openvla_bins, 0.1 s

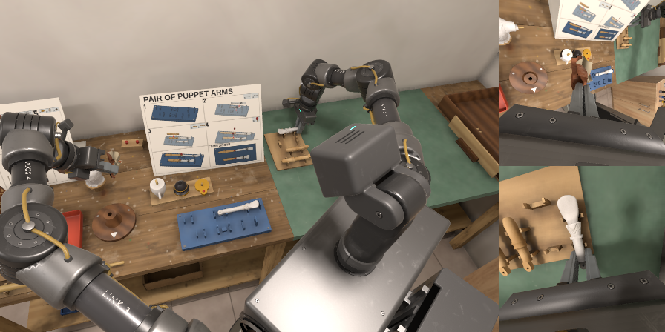R 203 -154 1401, -14 62 77, -26 -78 57, 14. L -363 9 896, 44 23 87, 90 -12 -42, 2. Base. Camera 1047, 5 -60 -80

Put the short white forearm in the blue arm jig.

128 129 129 128 128 128 0 128 128 128 128 128 128 0 128 128 128
